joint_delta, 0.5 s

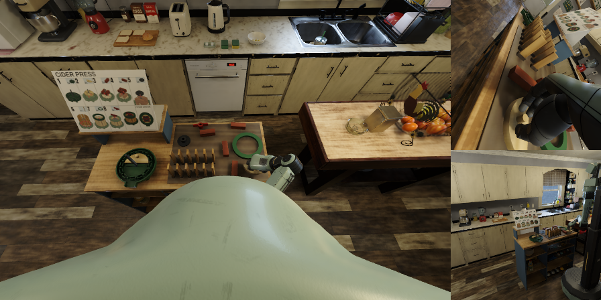R joints 40 5 92 40 -98 -112, 481 -164 876, 26 -8 -96, 29 96 -1, 24, tips 19 34 149, 31 77 150, 8 77 150, -13 48 79. Torso joints 780. Base. Camera 97 2 1743, 50 1 -87, 3 -100 0

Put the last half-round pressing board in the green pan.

R499499496499506496489t500502500i501498500m500498500r500499500 B500500500
